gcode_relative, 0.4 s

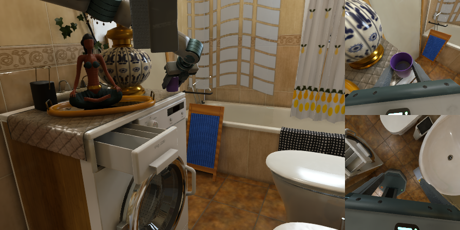R 483 -127 1101, 0 0 -100, 0 -100 0, 128. L 705 661 902, -12 80 -59, 99 15 0, 60. Camera 430 -424 1100, 23 93 -29, 97 -26 -4

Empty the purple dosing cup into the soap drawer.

T1 G91 G1 X0.1 Y-0.4 Z-0.1
T2 G91 G1 X2.2 Y-92.4 Z9.6 A0.0 B0.0 C0.0 S42.5
